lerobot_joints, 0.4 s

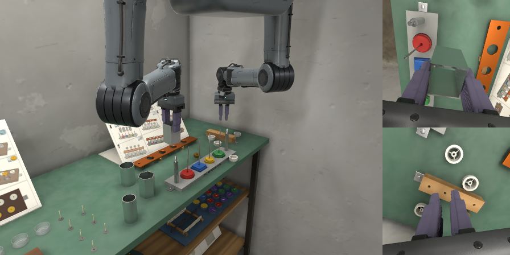R joints -14 -6 22 103 -6 -88 28, 321 -357 132, 0 0 -100, 71 71 0, 16. L joints -6 14 -54 113 16 -99 -46, 243 18 198, 0 0 -100, 100 8 0, 45. Torso joints 727. Base. Camera -460 534 521, 71 -61 -35, -66 -75 0
{"right_j1.pos": -13.8, "right_j2.pos": -5.7, "right_j3.pos": 22.3, "right_j4.pos": 102.9, "right_j5.pos": -5.9, "right_j6.pos": -88.0, "right_j7.pos": 27.7, "right_grip.pos": 17, "left_j1.pos": -6.3, "left_j2.pos": 13.6, "left_j3.pos": -54.3, "left_j4.pos": 113.1, "left_j5.pos": 15.9, "left_j6.pos": -98.8, "left_j7.pos": -46.0, "left_grip.pos": 48, "t1.pos": 727.0, "forward.pos": 0.0, "left.pos": 0.0, "turn_left.pos": 0.0}

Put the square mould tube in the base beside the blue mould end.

{"right_j1.pos": -14.0, "right_j2.pos": -5.7, "right_j3.pos": 22.1, "right_j4.pos": 103.1, "right_j5.pos": -5.7, "right_j6.pos": -87.8, "right_j7.pos": 27.9, "right_grip.pos": 17, "left_j1.pos": 1.2, "left_j2.pos": 8.4, "left_j3.pos": -71.7, "left_j4.pos": 107.9, "left_j5.pos": 19.6, "left_j6.pos": -101.0, "left_j7.pos": -27.1, "left_grip.pos": 42, "t1.pos": 726.8, "forward.pos": -0.1, "left.pos": 0.0, "turn_left.pos": 0.0}
